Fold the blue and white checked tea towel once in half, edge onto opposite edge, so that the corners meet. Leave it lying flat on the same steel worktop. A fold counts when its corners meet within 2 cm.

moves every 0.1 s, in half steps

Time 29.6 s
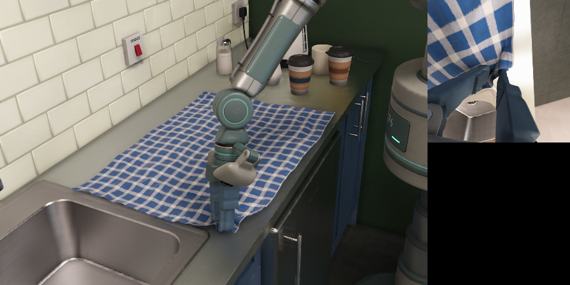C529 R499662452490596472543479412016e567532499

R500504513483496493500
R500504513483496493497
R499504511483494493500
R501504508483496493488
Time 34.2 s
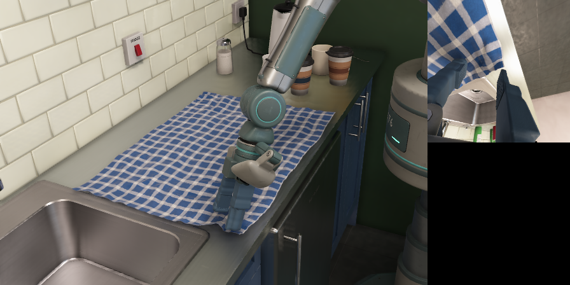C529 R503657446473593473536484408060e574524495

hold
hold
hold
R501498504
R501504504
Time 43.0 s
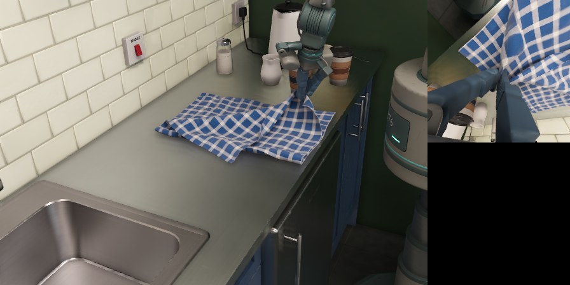C529 R560643575494595529402500479002e593491551

R512558530
R514564531
R516558524
R516542516502502499500
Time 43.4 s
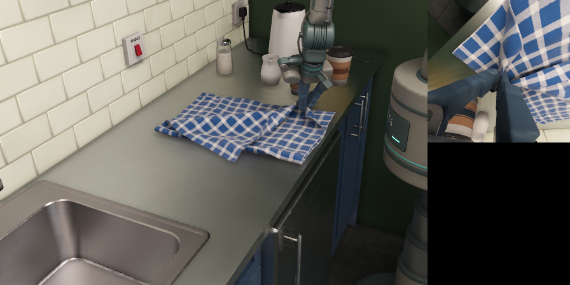C529 R562656581494595529402500479002e582500558

R511520507
hold
R502498499
hold
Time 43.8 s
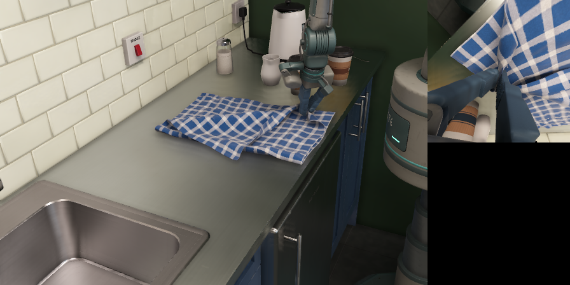C529 R563659582494595530402501480002e580503559

hold
hold
R503498503
R507498508500500500518
R507498508
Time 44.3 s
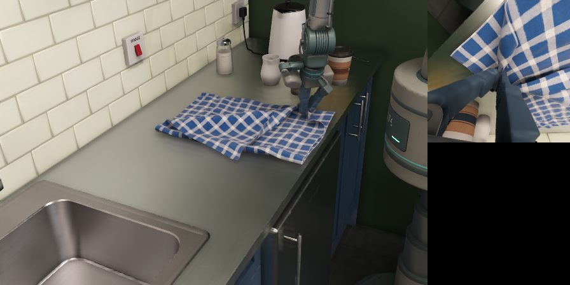C529 R564659583495595530402501480002e580503560

hold
hold
hold
hold
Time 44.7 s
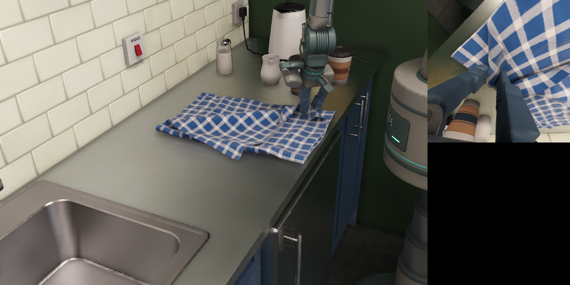C529 R564659584495595530402501480020e580503561

R502498499500500500515
hold
hold
hold
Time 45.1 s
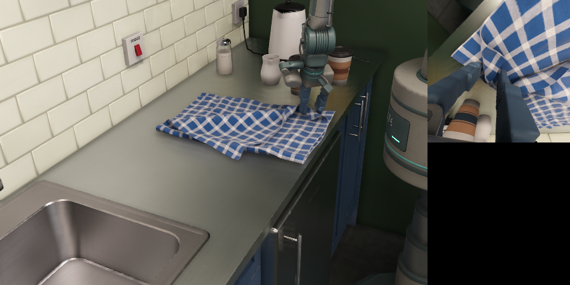C529 R564659584495595530402501480035e580503561

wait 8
R519486500500500500496
R535472505500500500497
R554458510
R565454512500500500503
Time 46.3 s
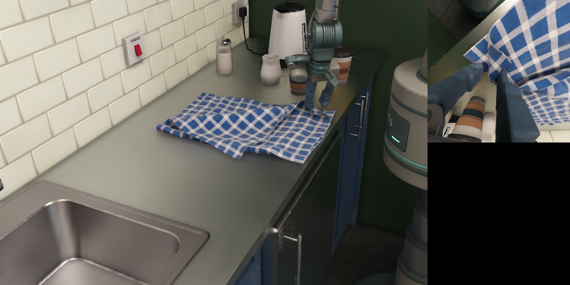C529 R570654585495595530402501480032e586498562

R558460510
R533478506
hold
hold
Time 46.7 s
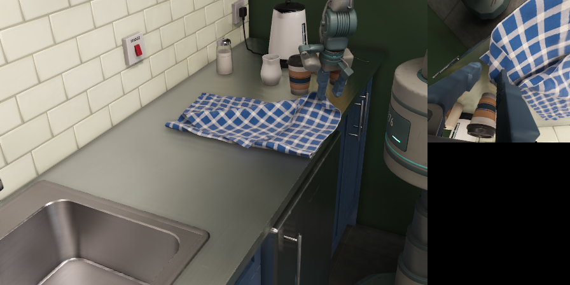C529 R577649587495595529402501480034e593493563

R501498497502500499500
hold
R504498499
hold
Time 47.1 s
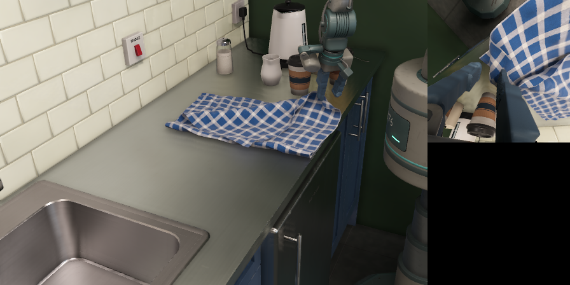C529 R577649587495595530402501480034e593493562

hold
hold
R487488498498492501503
R468476500497484499500
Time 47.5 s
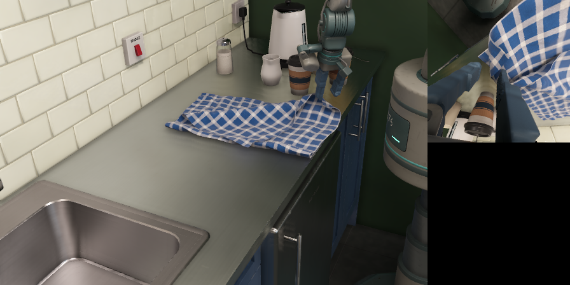C529 R575647587494596529403501476037e594492562

R453464503497478499500
R442460502496472499503
R435458502496470499500
R435460502496470499500
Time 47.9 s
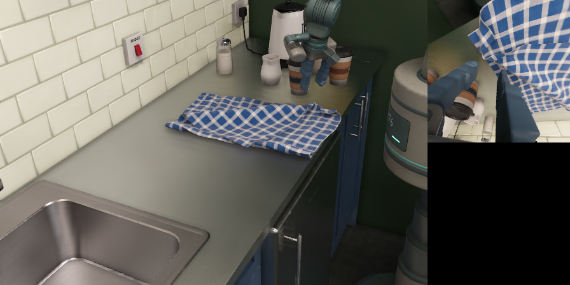C529 R564641588490596525408501460040e599488560

R434468497496468501500
R427482490497466503500
R424494485499464503500
R421500484501464502500
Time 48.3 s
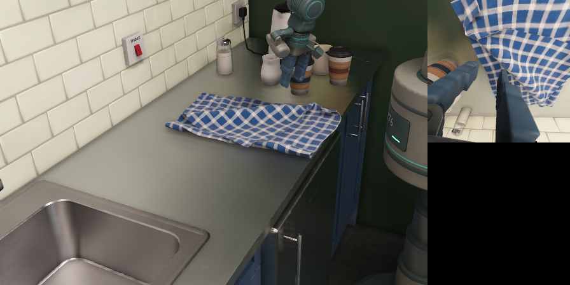C529 R547637586483597520422499437040e598489559

R424502485501464502500
R424502485499464503500
R423500483499464504500
R423500483499464504500
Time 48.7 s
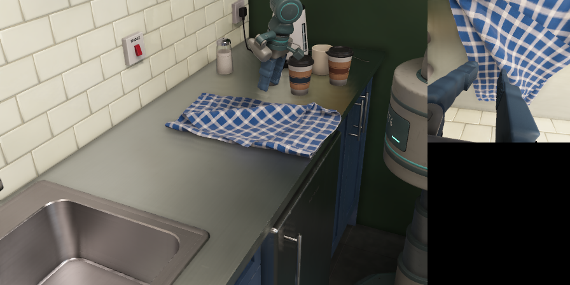C529 R532638583478596515438498422040e592493559

R423500483501462504500
R423502483501462502500
R423502483499464503503
R423500483499464504500
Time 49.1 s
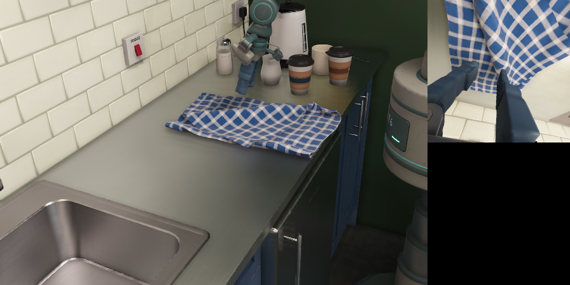C529 R515639580474596509460498408040e585498559

R425500483499464504500
R425500483499464504500
R423500483499464504500
R423500483501464502500
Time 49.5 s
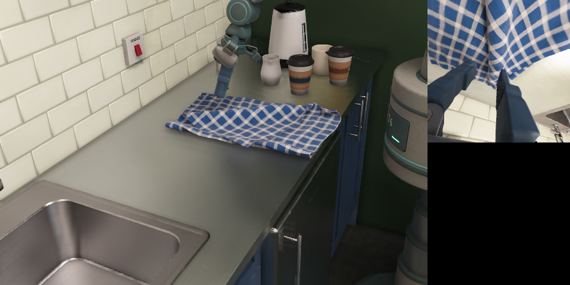C529 R497639577470595500488496401043e578505560

R426510486501466502500
R432524493501472502500
R446536503499482504500
R465540507
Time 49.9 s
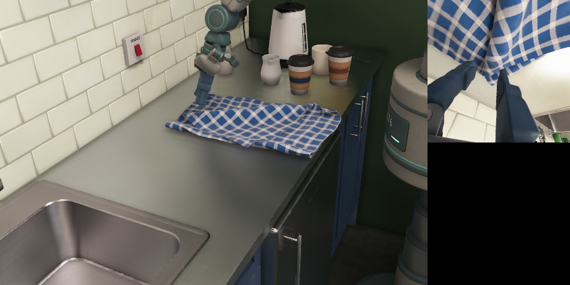C529 R483645576470595495506496400043e570515561

R482532508
hold
hold
hold
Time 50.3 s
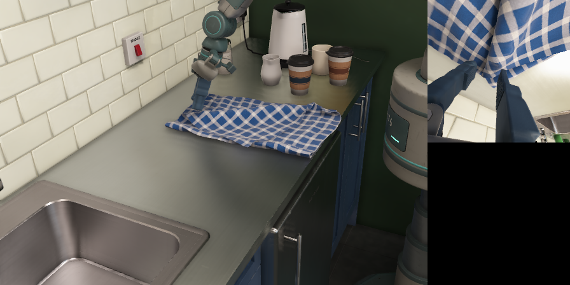C529 R482649577469595495505496400043e567519563

hold
R503510495494498494505
R503524489486496490507
R503534489484496490500
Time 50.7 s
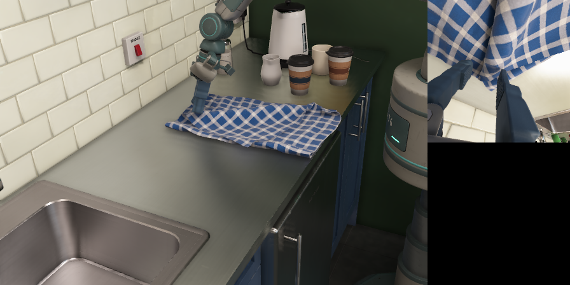C529 R482652576474596489507490401050e566523564

R505534490487496492500
R506530492
R504526494496498499500
R503516495
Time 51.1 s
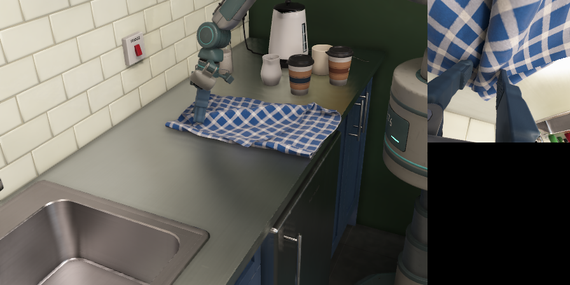C529 R482659574477596483508484402050e563529566

R502504499500500500500
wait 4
R501496497
hold
R503496497
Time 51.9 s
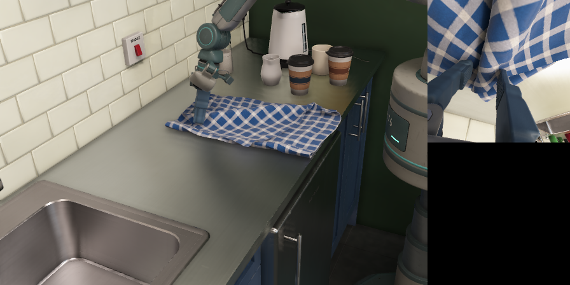C529 R482659575477596483508485402050e562530566

hold
hold
hold
R502498506500500500485
R501502515500500500470
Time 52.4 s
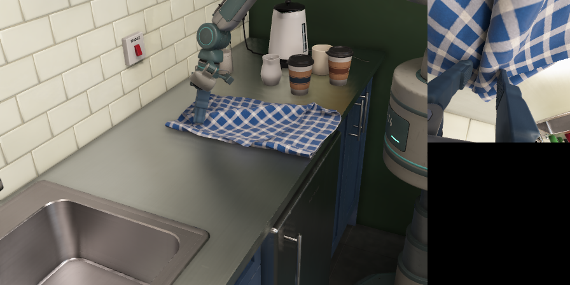C529 R482659575477596483508485402050e562530566

R502502518498500501500
R502502518496498499464
R501500516496498499500
R501498516496500501493
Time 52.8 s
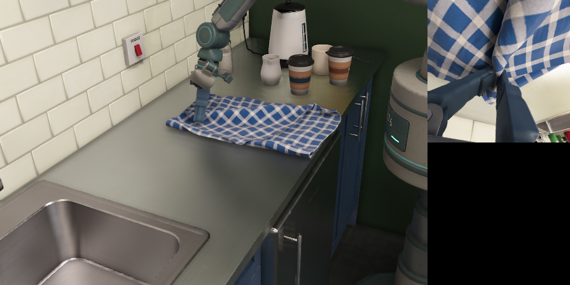C529 R482660580477595480509482402003e562532570

R502496512496500501500
R503498508496498499500
hold
R503498501
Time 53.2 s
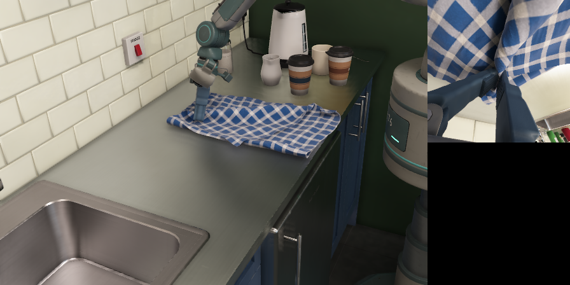C529 R482660581478595478510479403002e562533572

hold
hold
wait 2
R496486489
R491476480
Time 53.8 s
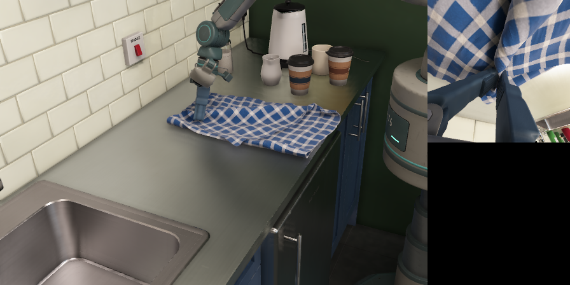C529 R481659581478595478510479403002e562533572

R487474473505500503500
R484480471507498502500
R481486468508498504500
R479490469509498503500
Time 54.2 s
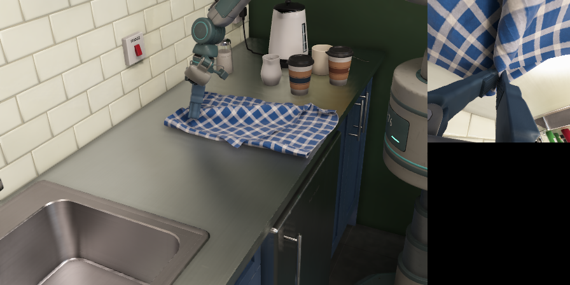C529 R478655575477595481511483402002e562531567

R481494466510498505500
R479494469510498505500
R482494470509498503500
R483494474509498503500
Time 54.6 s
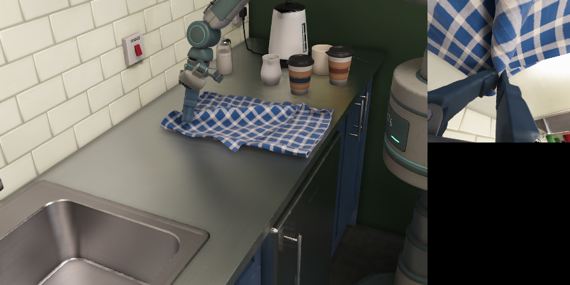C529 R473655569474596488512490401002e561530561

R490494482
R497496492
hold
hold
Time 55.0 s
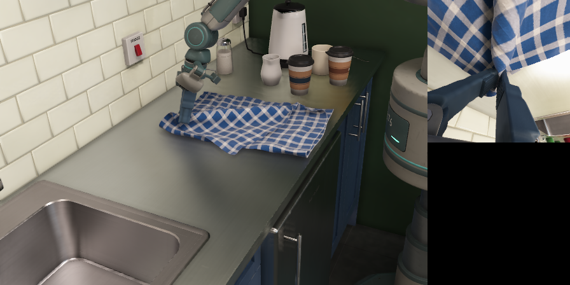C529 R472654567473596490513493401002e560530559

hold
R499498484496496501500
R496500470494494500500
R494502464492492501500
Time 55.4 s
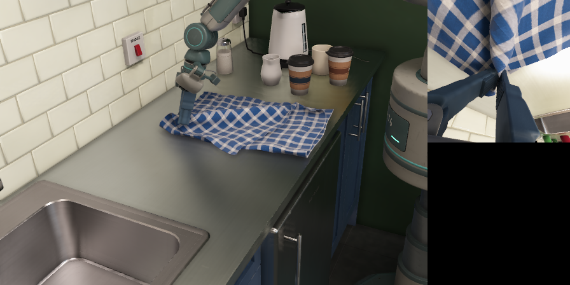C529 R471655564474596487515491402002e560531558

R494504464492492503500
R496510470494496502500
R501516477
R502512487498500501500
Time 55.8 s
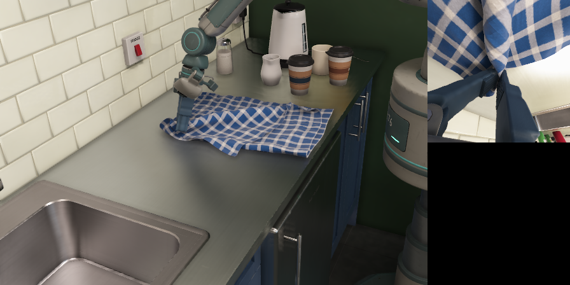C529 R470657558474595482518487403002e558533557

hold
hold
hold
R504498499500500500518
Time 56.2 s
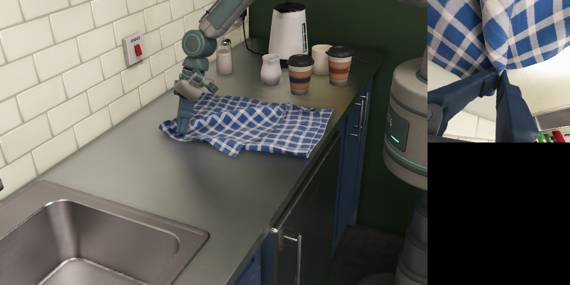C529 R470658558473595482518486403002e558534557

hold
hold
hold
R502496499500500500510
